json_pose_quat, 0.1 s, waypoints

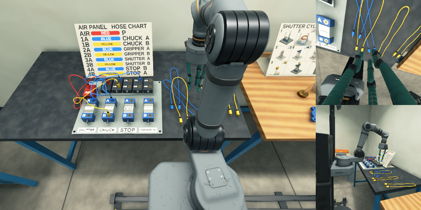R 469 3 184, -12 -8 -99, 89 -45 -8, 32. Base. Head 0 55. Camera 12 169 689, 57 0 -82, 0 -100 0
{"arm": {"position": [0.469, 0.003, 0.184], "rotation": [0.000, -0.847, -0.526, 0.072], "gripper": 0.032}, "base": [0.000, 0.000, 0.000], "head": [-0.002, 0.960]}

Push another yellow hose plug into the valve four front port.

{"arm": {"position": [0.408, 0.043, 0.151], "rotation": [0.023, -0.910, -0.378, 0.170]}, "base": [0.000, 0.001, 0.000], "head": [-0.009, 0.960]}
